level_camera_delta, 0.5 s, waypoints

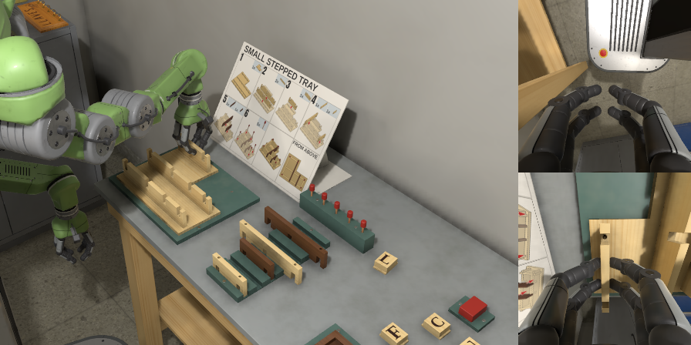R -184 1111 1571, -1 100 0, -76 -1 -65, 6, tips 18 -10 147, 18 12 146, -18 12 146, -18 -10 146. L -510 1350 1391, 0 100 0, -91 0 -41, 9, tips 18 13 147, 18 -12 146, -18 -12 147, -18 13 146. Base. Camera 1980, 0 61 79, 100 0 0

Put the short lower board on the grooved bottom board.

R500506500500500500494t500516492i500477489m500477489r500521489 L500500500500500500501t500500500i500500500m500500500r500500501 B500500500
